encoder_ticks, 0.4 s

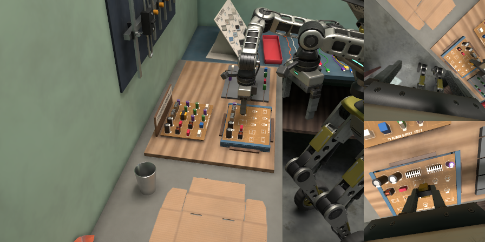R joints 105 29 -108 89 -77 80 -93, 486 -128 100, -1 -1 -100, -52 -85 1, 32. L joints 135 27 -119 70 -52 99 -144, 490 191 326, 0 0 -100, 0 -100 0, 110. Torso joints 342. Base. Camera 1054 882 905, -23 -76 -60, -95 32 -3
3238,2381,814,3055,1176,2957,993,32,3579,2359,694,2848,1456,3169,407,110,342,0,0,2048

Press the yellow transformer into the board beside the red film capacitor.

3202,2345,807,3023,1155,2927,1000,0,3578,2360,694,2849,1456,3169,407,110,342,0,0,2048
